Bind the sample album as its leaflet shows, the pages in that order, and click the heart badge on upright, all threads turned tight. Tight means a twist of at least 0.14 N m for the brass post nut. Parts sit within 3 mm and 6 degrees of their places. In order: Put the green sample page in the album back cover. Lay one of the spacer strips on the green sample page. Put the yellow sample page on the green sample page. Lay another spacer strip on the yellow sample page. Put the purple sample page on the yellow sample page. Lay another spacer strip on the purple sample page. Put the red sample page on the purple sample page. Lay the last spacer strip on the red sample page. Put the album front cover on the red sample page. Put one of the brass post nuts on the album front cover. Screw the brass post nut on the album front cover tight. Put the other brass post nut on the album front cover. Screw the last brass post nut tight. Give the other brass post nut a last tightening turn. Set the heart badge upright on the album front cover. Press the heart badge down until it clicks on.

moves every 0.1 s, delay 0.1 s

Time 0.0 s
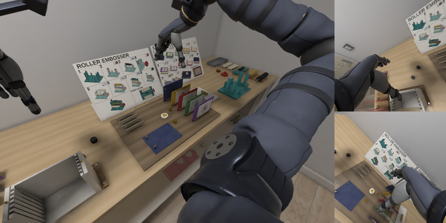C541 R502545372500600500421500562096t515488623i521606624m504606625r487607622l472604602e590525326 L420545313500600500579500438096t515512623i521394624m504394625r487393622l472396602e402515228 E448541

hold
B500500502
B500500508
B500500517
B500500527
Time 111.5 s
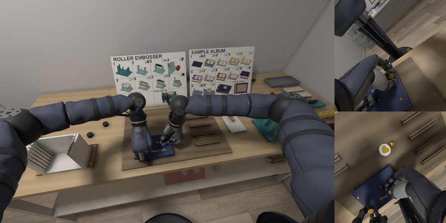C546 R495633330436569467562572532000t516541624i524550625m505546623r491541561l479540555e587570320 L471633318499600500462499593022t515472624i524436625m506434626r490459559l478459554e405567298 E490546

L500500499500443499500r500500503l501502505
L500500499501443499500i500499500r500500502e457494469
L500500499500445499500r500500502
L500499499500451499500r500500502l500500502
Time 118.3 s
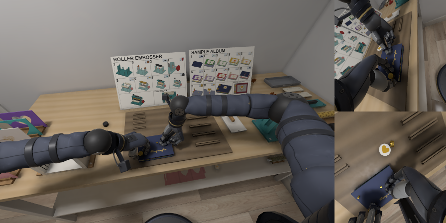C546 R495633331436570467562572532000t516541624i524550625m505546623r491541561l479540555e587570320 L472633317500600499442499419022t515472624i523435625m506434625r490460566l479461560e381577274 E490546

L501500503501445501500t500495500i500504500m500504500
L501500502500444501500t500496500i500504500m500499500
L501500501500452501500t501500500i500504500
Li500504500
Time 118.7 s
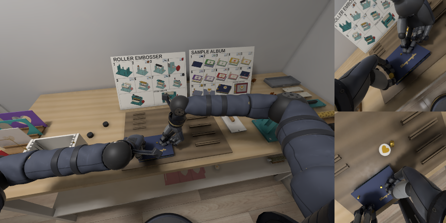C546 R495633330436569467561572532000t516541624i524550625m505546623r491541561l479540555e587570320 L472633318502600500515500401015t514468625i524440625m506435625r490460566l479461560e395591282 E490546

L500501500500496502500t501495499i500500499m500503500l500500499
L499501500500503501500t501491498i499501499m500505499r500500497l500500497
L499501500500513501500t500495498i500500499m500503499l501500497
L499501500499535501500t500495499i499502500r500500497e470478486
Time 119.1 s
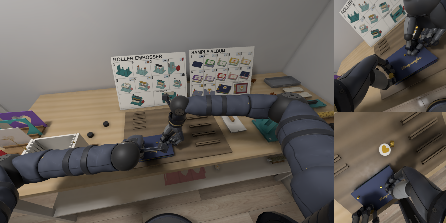C546 R495633331436569467561572532000t516541624i524550625m505546623r491541561l479540555e587570320 L472633318500600500512500401013t516467624i523440625m506437625r490460564l479461557e395591282 E490546

L499500499499551500500m500503499r500500497l501499498
L498499499500554499500t499494498i500502499l500500498
L498500500500552499500t498493498i500503499r500500497l500500498e474466485
L499500500500546499500m500504499r500500497l500500498e483463495
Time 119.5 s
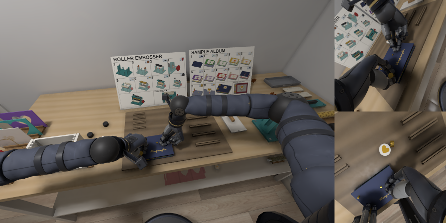C546 R495633331436570467562572532000t516541624i524550625m505546623r491541561l479540555e587570320 L472633317499600499441499419012t516466624i524441625m506437625r490460561l479461555e381577275 E490546

L500499501500540499500m500504498l500499498e492461504
L500499501500538499500r500499498l500499498e501455513
L499500501500536499500e506461515
L499499502500534499500
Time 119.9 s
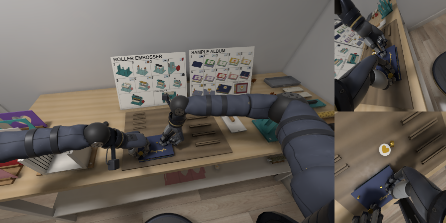C546 R495633331436569467561572532000t516541624i524550625m505546623r491541561l479540555e587570320 L472633317499600500407499464012t516466624i524442625m506437625r490459558l478459553e380561279 E490546

L500499502500533499500r500499498l500499498e509494511
L500499502500533499500
L500499502500539499500
L501500502499547499500r499498499
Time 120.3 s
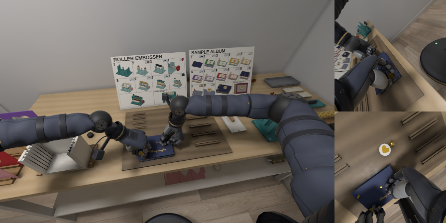C546 R495633331436570467561572532000t516541624i524550625m505546623r491541561l479540555e587570320 L471634317499600500401499514012t516466624i524441625m506437625r490458556l478458551e385562283 E490546

L501499502499553499500e532510528
L502499501500557500500
L502499501500560500500e545502532
L502499501499561500500
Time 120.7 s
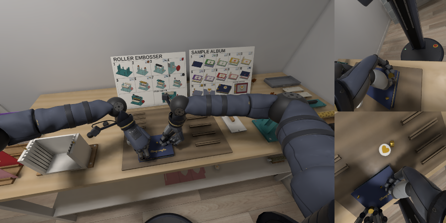C546 R495633330436570467562572532000t516541624i524550625m505546623r491541561l479540555e587570320 L471633318500600501442499581012t516466624i524442625m506437625r490457556l478458551e400565295 E490546

L502499501499561500500e548497526
L503499500500561500500
L503499500500550500500t499497499i500501500m500502500e535493515
L502499500499530500500t499500500i500501500m500500501
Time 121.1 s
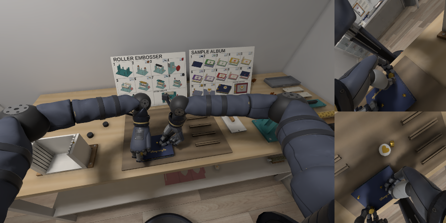C546 R495633330436569467561572532000t516541624i524550625m505546623r491541561l479540555e587570320 L471633318501600501521499598012t517466624i524441625m506437625r490457556l478458551e416564303 E490546

L501499500499515500500t499502500i500499500m500498500
L501500500500508500500t499503500i500497500m500497500
L501500499500492500500t500503500i500496500m500496500
L500500499500468501500t500502500m500498500e483503494
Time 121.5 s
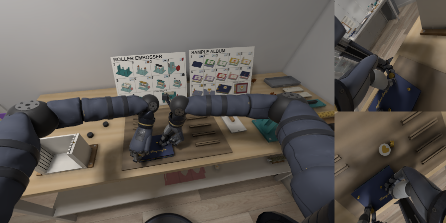C546 R495633330436569467561572532000t516541624i524550625m505546623r491541561l479540555e587570320 L472633318501600500529500596019t516470624i524438625m506434625r490457556l478458551e418564304 E490546

L499500500499450500500m500501500
L499500500500444500500t500502500i500498500r500501502l500501501e461505482
L499500499500443500500t499502500m500501500
L500500499500444499500i500498500r500503503l501502505e456500474
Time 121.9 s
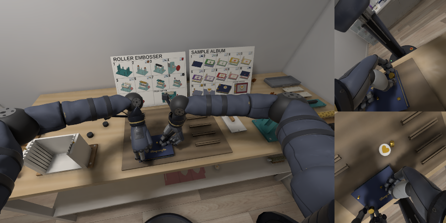C546 R495633330436569467561572532000t516541624i524550625m505546623r491541561l479540555e587570320 L472633318499600500454499589021t516472624i524436625m506435625r490458557l478459551e403566297 E490546

L500500499500444499500r500502506l501500504
L500499500500443499500m500499500l501501503e460493470
L500499500500447499500r500499503l500500502
L500499500500453499500r500500502e475484478
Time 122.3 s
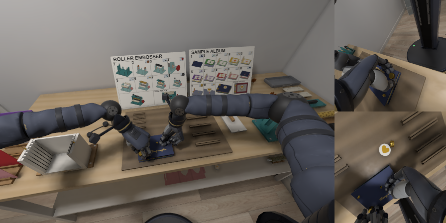C546 R495633331436569467561572532000t516541624i524550625m505546623r491541561l479540555e587570320 L472633318499600500404499528023t515472624i524435625m506434625r490460563l478460556e387563286 E490546

L501500500500458499500r500500502l500500502e483477485
L501500500500463499500r500500502
L501500499500467499500r500500502l500500502e493487493
Rt500503499e500502500 L501500498500470500500i500499500e492503491
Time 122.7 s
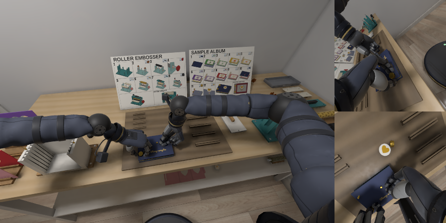C546 R495633331436569467561572532000t516541624i524550625m505546623r491541561l479540555e587570320 L472633318500600500404500473023t515472624i524435625m506434625r490460565l478460558e382555281 E490546

L501500499500470500500l501500501e491523488
L501500500500465500500e493544485
L501500501500459500500e498556485
L500500502500453500500t500495500i500505500m500505500
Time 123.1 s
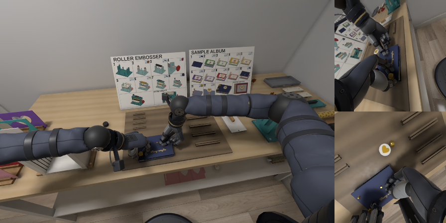C546 R495633331436569467561572532000t516541624i524550625m505546623r491541561l479540555e587570320 L472633317500600499429499429024t515472624i524434625m506434625r490460566l479460559e380571275 E490546

L500500503501447501500
L501500502501444501500t500495500i500505500m500505500
L501500501500443500500t500496500i500505500m500500499
L500500501500455501500t500501500i500505500m500499500
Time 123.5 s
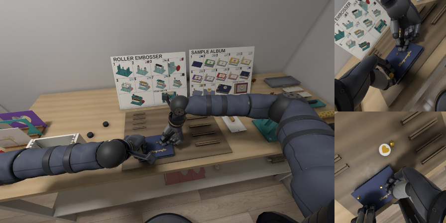C546 R495633330436569467561572532000t516541624i524550625m505546623r491541561l479540555e587570320 L472633317502600500501500400015t515468625i524440625m507437626r490460566l479460559e391587281 E490546

Li500505500
L500501500500497501500t501494498i499501499m500503499
L499501500500504501500t501491498i499501499m500505499r500500497l500500498
L500500500500504501500t501494499m500503499
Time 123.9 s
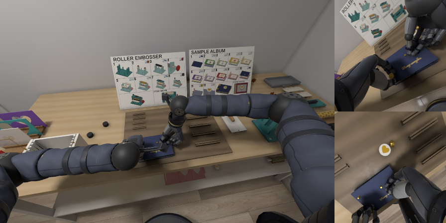C546 R495633330436569467561572532000t516541624i524550625m505546623r491541561l479540555e587570320 L472633318501600500517500401013t515468624i524441625m507438625r490460565l479460559e396590283 E490546

L500500500t500495499i499503499r500500497l500500497
Lt500494499r500500497
Lt500494498m499503499l500499498
Lr500499498l500499498
L499500500499511500500r500499498
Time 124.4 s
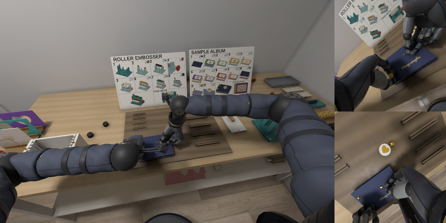C546 R495633330436569467561572532000t516541624i524550625m505546623r491541561l479540555e587570320 L472633318500600500516500401013t515467624i524441625m506438625r490460561l478460555e396590283 E490546

L499500499499534500500e470478485
L499500499500551500500t499494499r500499498l501500499
L498500499500554499500t499493499m500504499
L498500499500551499500t499492498i499504498r500499498l500499498e474464485
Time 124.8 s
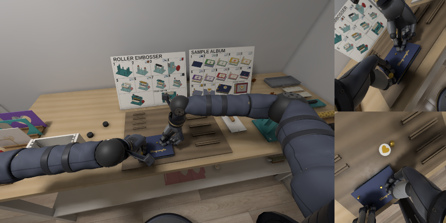C546 R495633331436569467561572532000t516541624i524550625m505546623r491541561l479540555e587570320 L472633317499600499455499410012t515467624i524441625m506438625r490459559l479459553e383580276 E490546

L499500499500545499500i499505498m500505498
L499500500500539499500r500499498
L499500500499536499500t499493498l500500499
L499499501500536499500
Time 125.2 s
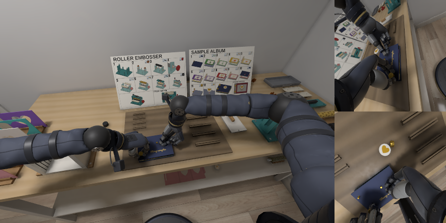C546 R495633330436569467561572532000t516541624i524550625m505546623r491541561l479540555e587570320 L472633317499600499412499452012t515466624i523441625m506438625r490458557l478458552e379567276 E490546

L499500501500536499500
L499500501500536499500
L499499501500538499500e513500515
L500499501499544499500
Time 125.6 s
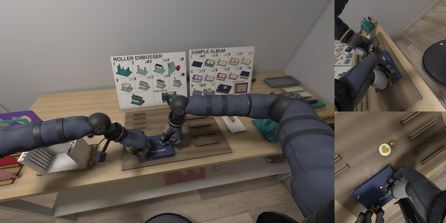C546 R495633331436569467561572532000t516541624i524550625m505546623r491541561l479540555e587570320 L471633317500600500400500503012t515466624i523441625m506438625r490457557l478458551e383565281 E490546

L500500502499550500500
L500500501500555500500t498493498i500504499r499499499e535507530
L500499501500559499500
L501500501500560500500e546499532
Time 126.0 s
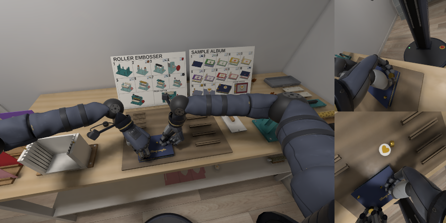C546 R495633330436570467562572532000t516541624i524550625m505546623r491541561l479540555e587569320 L471633317500600500432500573012t514467624i524442625m506438625r490457556l478458551e396568292 E490546

L501500501500560500500
L501500501500561500500i499502500e547494525
L501500501500559500500t499493498i499501500m500504499
L501500500500542501500t499497499i500501499m500501499
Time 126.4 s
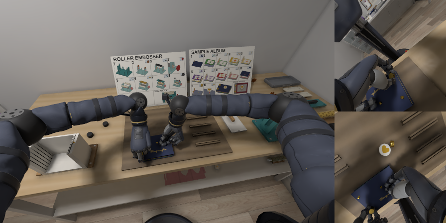C546 R495633330436569467562572532000t516541624i524550625m505546623r491541561l479540555e587570320 L471633318501600499513501599012t515468625i524442625m506439625r489457556l478458551e415566302 E490546

L501500500501522501500t500501500i500500499m500499500
L500500500501511501500t500502500i500498500m500498500
L500500500501504501500t499503500i500497500m500496500
L500500500500482501500t499504500i500496500m500495500e491499497
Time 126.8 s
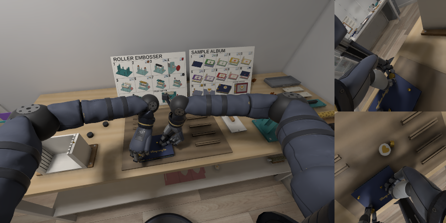C546 R495633330436569467561572532000t516541624i524550625m505546623r491541561l479540555e587570320 L472633318500600499534501594017t515470625i524440625m506436625r489457556l478458551e419566304 E490546

L500500500500459500500m500498500
L498501501500446500500i500497500r500501502l500501501
Rm500505502 L498501500500443500500t501500500i500497501r500502506l500500503e458504479
L499500499500443500500r500501504l500501503
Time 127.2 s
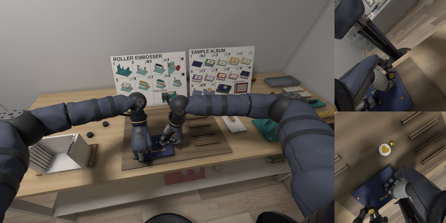C546 R495633330436569467562572532000t516541624i524550625m505546623r491541561l479540555e587569320 L472633317500600499466501594023t514473625i524436625m506434625r490458558l478459552e406568298 E490546

L500500499500443500500l501503504
L500500499500443500500m501500500r501502504l501502504e458500469
L500500500500443500500l501501503
L500500500500448500500r500501504e468488473
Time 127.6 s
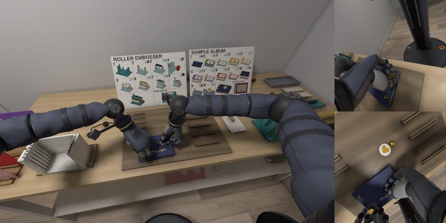C546 R495633330436569467561572532000t516541624i524550625m505546623r491541561l479540555e587570320 L472633317499600499408499539024t515473625i524434626m506434625r490460563l478461557e389568286 E490546

L500500500501454500500l501500502e478481481
L500500500501458500500
L501500500500463499500r500500501
L501500499500466499500e491502489
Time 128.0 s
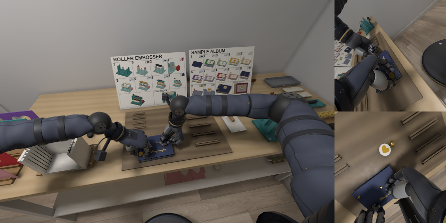C546 R495633331436569467561572532000t516541624i524550625m505546622r491541561l479540555e587570320 L472633317499600499403499478023t515473625i524435626m507434625r490460566l479461559e381560280 E490546

L501500499500467499500e492522486
L502500499500463500500e495541484
L501500501500458501500e502552486
L500500502501453501500t500494500i500506500m500505500e511550493
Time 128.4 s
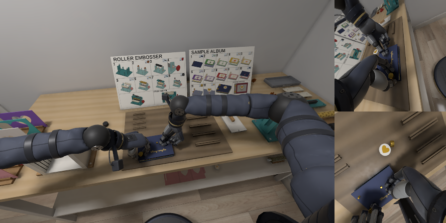C546 R495633331436569467561572532000t516541624i524550625m505546622r491541561l479540555e587570320 L472633317500600498428499431023t515473625i524434626m507434625r490460566l479461559e379575274 E490546

L500500502501448500500
L501500502501445500500t500494500i500507500m500505500
L501500502500444501500t500494500i500502500m500500499e543533525
L501500501500452501500t501495499i499503499m500502499
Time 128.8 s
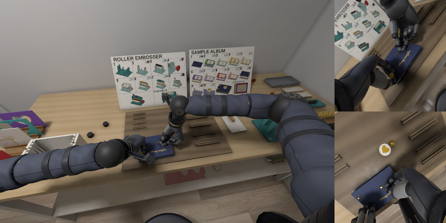C546 R495633331436569467561572532000t516541624i524550625m505546622r491541561l479540555e587570320 L472633317501600499498499400014t514468625i524440626m507437626r490460566l479461559e391591278 E490546

Lt502491497i499504498m499505498r500499498l500499498
L500501500500495502500t502490496r500500497l501500497
L499500500500503501500t502493498i499502499m500504499r500500497l501500497
L499500500499513501500t501494498r500500497l500500498
